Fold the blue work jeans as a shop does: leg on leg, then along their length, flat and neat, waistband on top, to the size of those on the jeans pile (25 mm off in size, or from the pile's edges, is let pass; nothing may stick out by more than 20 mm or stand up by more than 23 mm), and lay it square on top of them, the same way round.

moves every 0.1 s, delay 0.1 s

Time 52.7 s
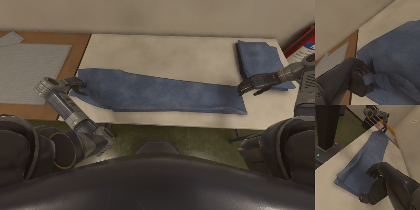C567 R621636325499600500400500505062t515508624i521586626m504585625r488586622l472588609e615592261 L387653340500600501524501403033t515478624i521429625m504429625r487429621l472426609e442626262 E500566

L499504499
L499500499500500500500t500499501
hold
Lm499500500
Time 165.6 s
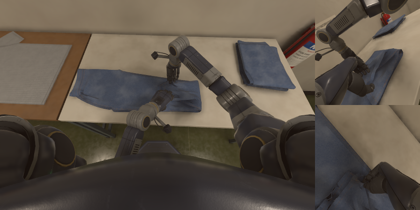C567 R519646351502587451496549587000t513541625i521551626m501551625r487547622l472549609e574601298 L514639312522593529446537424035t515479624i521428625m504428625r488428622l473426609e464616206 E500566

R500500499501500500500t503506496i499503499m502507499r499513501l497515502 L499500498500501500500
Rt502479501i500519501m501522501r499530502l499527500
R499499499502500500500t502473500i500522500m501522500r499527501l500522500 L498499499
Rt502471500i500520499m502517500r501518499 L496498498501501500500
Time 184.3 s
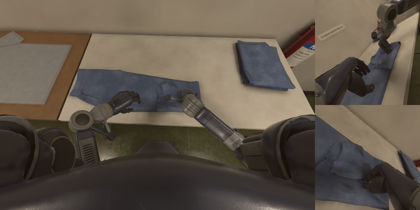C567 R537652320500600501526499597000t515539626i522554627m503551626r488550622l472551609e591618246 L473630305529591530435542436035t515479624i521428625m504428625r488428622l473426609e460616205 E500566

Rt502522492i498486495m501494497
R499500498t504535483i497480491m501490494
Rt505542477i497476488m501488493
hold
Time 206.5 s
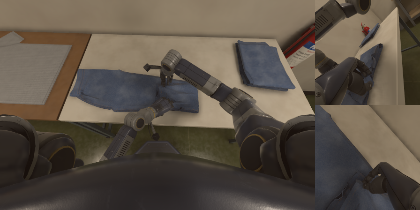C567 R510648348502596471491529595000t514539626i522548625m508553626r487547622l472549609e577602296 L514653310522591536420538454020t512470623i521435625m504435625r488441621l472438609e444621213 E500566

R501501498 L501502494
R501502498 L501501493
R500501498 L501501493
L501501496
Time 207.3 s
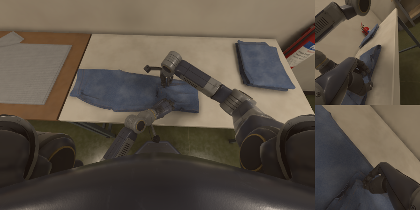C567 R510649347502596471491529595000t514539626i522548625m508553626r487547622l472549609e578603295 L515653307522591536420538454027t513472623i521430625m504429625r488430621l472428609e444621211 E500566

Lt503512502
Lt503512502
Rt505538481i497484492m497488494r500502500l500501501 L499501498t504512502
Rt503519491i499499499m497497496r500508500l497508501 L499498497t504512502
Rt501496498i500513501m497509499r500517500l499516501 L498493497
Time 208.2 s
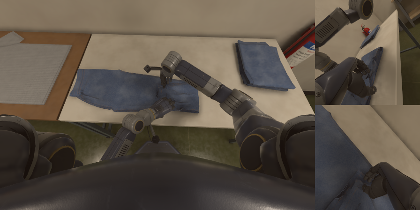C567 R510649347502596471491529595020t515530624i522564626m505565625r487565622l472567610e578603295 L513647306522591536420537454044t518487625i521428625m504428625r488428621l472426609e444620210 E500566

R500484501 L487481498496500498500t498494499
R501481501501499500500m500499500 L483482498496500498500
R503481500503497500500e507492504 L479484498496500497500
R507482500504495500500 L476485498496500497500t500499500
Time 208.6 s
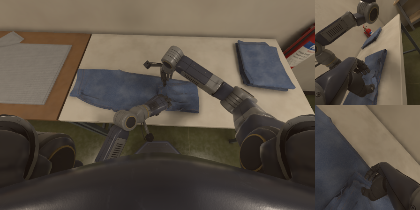C567 R510642348502596472491528596027t515526624i521568625m504568625r488568622l473570609e578601296 L508639305524592531421537452036t515479624i521428625m504428625r488428621l472426609e445620210 E500566

R512483499504494501500 L474486499496500498500
R517484499505495501500 L471488499496500498500
R522485499505495501500 L467490499496499498500
R525488499504495501500 L467493500497499498500
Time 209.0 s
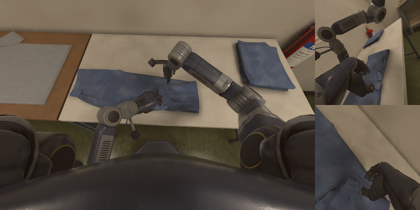C567 R516635348503598479483521596026t515526624i521567625m504567625r488568622l473570609e584599295 L496633305528592526422538449035t515479624i521428625m504428625r488428621l472426609e447620209 E500566

R526490499504495500500 L470496500497500499500
R522493498503496500500 L476498500497500499500
R516496498502497500500e513499490 L484499500
R509498499 L490500499
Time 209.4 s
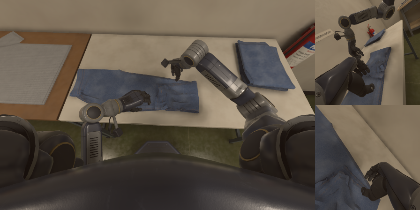C567 R526631348504599485476515596026t515526624i521567625m504567625r488568622l473570609e592600288 L483631305531593522424538447035t515479624i521428625m504428625r488428621l472426609e451621211 E500566

hold
hold
R500500499
hold
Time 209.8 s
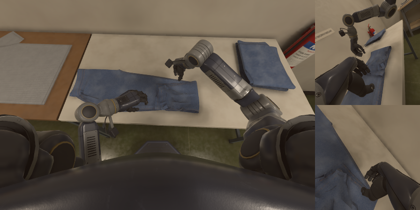C567 R529630348504599486475515596026t515526624i521567625m504567625r488568622l473570609e594600287 L481631304531593521424537447035t515479624i521428625m504428625r488428621l472426609e451621212 E500566

Rt504502501i500504501m500501500
Rt527515498i502524501m500513504r499505501l500501500
Rt547534485i503548492m499540503r498526502l497510500
Rt547552468i505559480m500569489r496555493l492526495
Rt523559457i504552472m500565480r496566478l490540486
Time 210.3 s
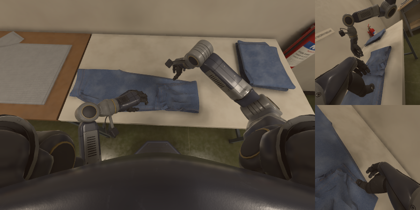C567 R529630348504599486475515596036t551545619i523601624m504592630r487583624l471575609e594600287 L481631304530593521424537447035t515479624i521428625m504428625r488428621l472426609e451621212 E500566

Rt497549461i503528482m501546475r497547478l491541479
Rt486530477i501510492r499522484l495528481
Rt488512491i501505495m501509491r499507493l498513489
Rt494504499m500504496r499505494l499505495
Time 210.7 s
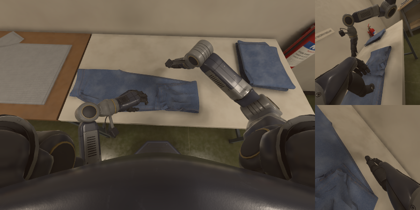C567 R529630348504599486475515596028t560602575i526639602m504650605r483641603l461620588e594600287 L481631304530593521424537447035t515479624i521428625m504428625r488428621l472426609e451621212 E500566

R501500498501500501500t497501500i500504496
R503503497503501501500t499500501m500501499
R506507496505502501500t499500500l500500499
R509511493508503501500l500501499
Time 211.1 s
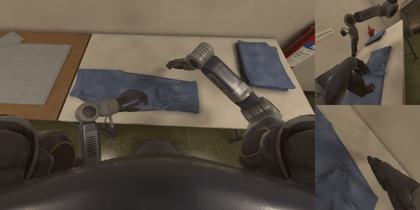C567 R530631348503599489476512596030t556604575i527644597m504653602r482645597l460623585e595601285 L481631304530593521424537447035t515479624i521428625m504428625r488428621l472426609e451621212 E500566

R512515490510504501500l500500499
R515517489512505501500t501500500
R516518489513505501500l500499501e502520449
R516519489513505502500e499517447
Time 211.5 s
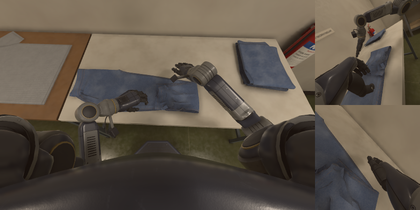C567 R536638345501600505482495598030t556604575i527644597m504654602r482645597l460623585e596609269 L481631304530593521424537447035t515479624i521428625m504428625r488428621l472426609e451621212 E500566

R516519489513506502500e497513446
R516519489513506501500
R515519489513505501500
R516520489513505502500e505494462
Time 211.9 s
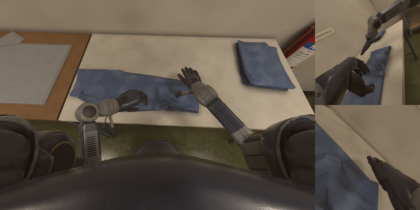C567 R543647341499597526491475596030t556604575i527644597m504654602r482645597l460623585e596615246 L481631305531593521424537447035t515479624i521428625m504428625r488428621l472426609e451621212 E500566

R515519489512505502500e506492469
R513517490511505501500e502494475
R509513492508504501500e500496482
R506509494505502501500e502496490
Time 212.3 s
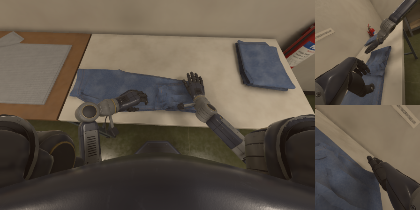C567 R549654338499591543499457591030t556604575i527644597m504654602r482645597l460623585e597613231 L481631305530593521424537447035t515479624i521428625m504428625r488428621l472426609e451621212 E500566

R504505497503501500500e503497496
hold
hold
hold
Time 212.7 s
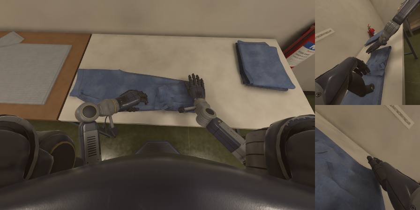C567 R550656337500589546500454589030t556604575i527644597m504654602r482645597l460623585e598611228 L481631305530593521424537447035t515479624i521428625m504428625r488428621l472426609e451621212 E500566

R500501499
R500503499
R499505499e502499503
R499505500e504499505
R500505500e503499504
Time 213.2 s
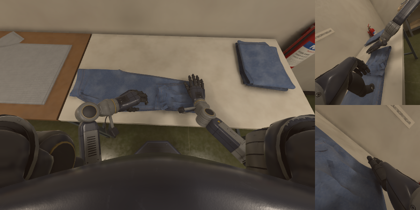C567 R550658337500589546500454589030t556604575i527644597m504654602r482645597l460623585e598611229 L481631305530593521424537447035t515479624i521428625m504428625r488428621l472426609e451621212 E500566

R500505500e502499503
R499505499e501499503
R500505499e501500502
R500505500e502500503
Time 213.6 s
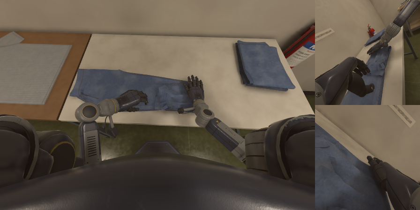C567 R550661337500589546500454589030t556604575i527644597m504654602r482645597l460623585e599611230 L481631305530593521424537447035t515479624i521428625m504428625r488428621l472426609e451621212 E500566

R500505500e502500503
R500505500e501500503
R499505499e501499503
R499505499e502499504
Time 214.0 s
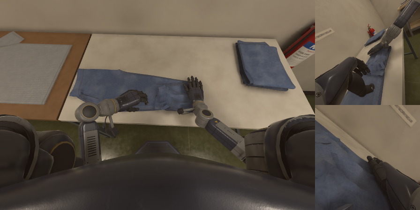C567 R550663338500589546500454589030t556604575i527644597m504654602r482645597l460623585e599611232 L481630305530593521424537447035t515479624i521428625m504428625r488428621l472426609e451621212 E500566

R500505499e502499504
R500505499e503499504
R500505499e503499505
R500505499e502499505
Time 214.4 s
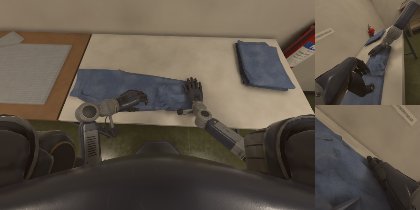C567 R550665338500589546500454589030t556604575i527644597m504654602r482645597l460623585e600611233 L481631305530593521424537447035t515479624i521428625m504428625r488428621l472426609e451621212 E500566

R499505499e502499505
R499505499e502499505
R500505500e502499505
R500505499e502499505
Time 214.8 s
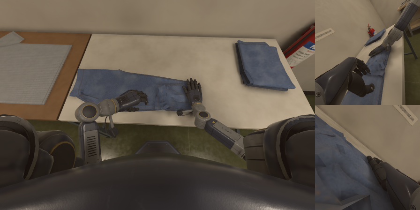C567 R550668337500589546500454589030t556604575i527644597m504654602r482645597l460623585e601610236 L481631305530593521424537447035t515479624i521428625m504428625r488428621l472426609e451621212 E500566

R499505499e502499505
R499506499e502499506
R500506499e502499506
R500506499t501500500r501499501e501500504
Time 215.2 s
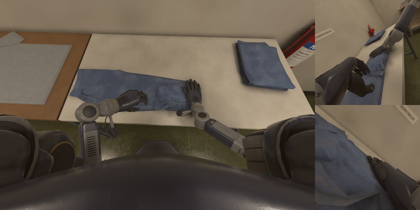C567 R550670338500589546500454589030t556604574i527644597m504654602r482645597l460623585e602610238 L481631305530593521424537447035t515479624i521428625m504428625r488428621l472426609e451621212 E500566

R500500500500500500500
R500499500t502499500r500498502
Rt500500501
hold
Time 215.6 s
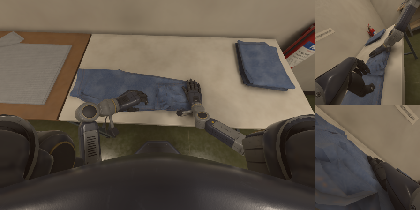C567 R550669338499589546501454589030t557604574i527644597m504654602r483645597l460623585e603609239 L481631305530593521424537447035t515479624i521428625m504428625r488428621l472426609e451621212 E500566

hold
Rt499500500r500500501
hold
R500503499
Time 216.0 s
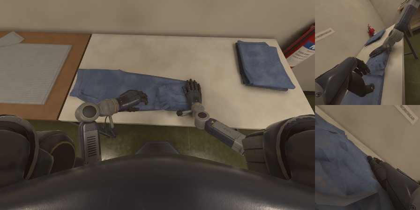C567 R550669338499589546501454589029t555604574i527644597m504654602r483645597l460623585e603609239 L481631305530593521424537447035t515479624i521428625m504428625r488428621l472426609e451621212 E500566

R500505499t501499501
R500506499
R500506499
R500506499r499498502
R500507499
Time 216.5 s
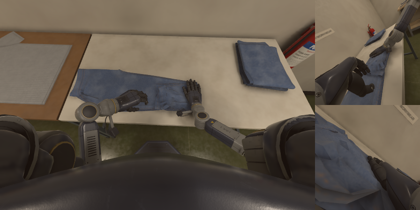C567 R550670338499589546501454589029t555604574i527644597m504654602r483646597l460623585e603609239 L481631305530593522424537447035t515479624i521428625m504428625r488428621l472426609e451621213 E500566

Rt502499501r499497503
R500507499
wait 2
R500499500t502498502e503498503
R500496500500500499500r499498502e506495507
R500490500e509492510
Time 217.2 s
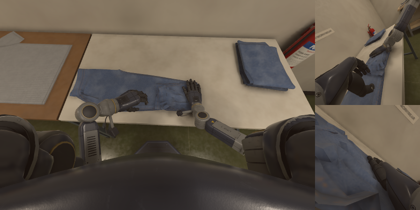C567 R550669338499589545500455589030t556604575i527644597m504654602r482644598l460623585e604609240 L481631305530593521424537447035t515479624i521428625m504428625r488428621l472426609e451621212 E500566

R499481499500500499500e510490508
R497479498r500501499
R494484496500501499500t499501499r501502498
R484489490
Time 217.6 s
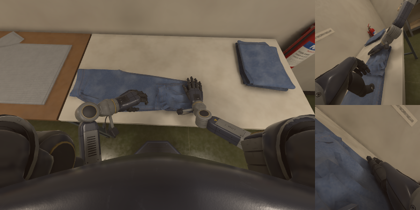C567 R549663337500589545500455589031t557603576i527644597m504654602r482643599l460623585e608605243 L481631305530593521424537447035t515479624i521428625m504428625r488428621l472426609e451621212 E500566

R474492483
R470495479e494507508
R469497478e498502526
R469498479e500494551
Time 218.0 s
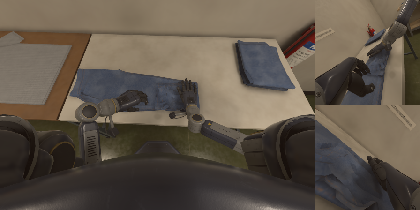C567 R538660330501589545501455589030t556604575i527644597m504654602r483645597l460623585e605607244 L481631305530593521424537447035t515479624i521428625m504428625r488428621l472426609e451621212 E500566

R470498480e495492561
R476500484e490496547
R487504491e491499527
R495511495e492495528
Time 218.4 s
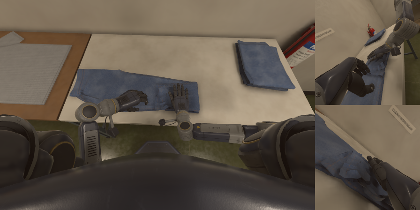C567 R527660322501589545501455589030t556604575i527644597m504654602r483645597l460623585e602605268 L481631305530593521424537447035t515479624i521428625m504428625r488428621l472426609e451621212 E500566

R498519498e489491535
R499518501e489494527
R500509501
hold
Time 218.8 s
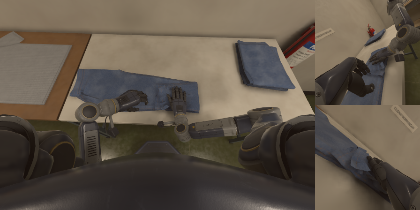C567 R527666322501589545501455589030t556604575i527644597m504654602r483645597l460623585e598603278 L481631305530593521424537447035t515479624i521428625m504428625r488428621l472426609e451621212 E500566

hold
hold
hold
hold
R499502500
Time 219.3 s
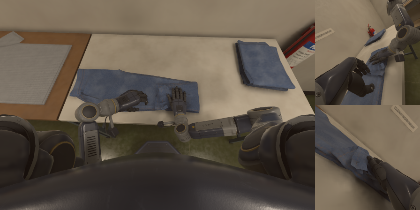C567 R527666322501589545501455589030t556604575i527644597m504654602r483645597l460623585e598603278 L481631305530593521424537447035t515479624i521428625m504428625r488428621l472426609e451621212 E500566

R499504500
hold
hold
hold
